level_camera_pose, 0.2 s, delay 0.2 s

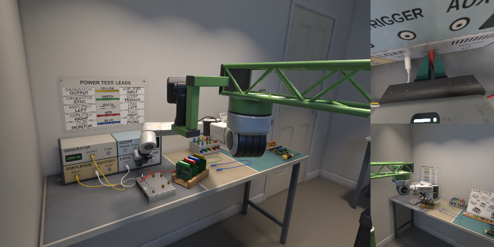R -242 497 1057, -34 78 53, 85 0 53, 14. Base. Camera 548, 1 24 97, 100 -4 0
R440624514466578553585500553014 B500500500

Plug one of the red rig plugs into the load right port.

R440624515466576555585500553024
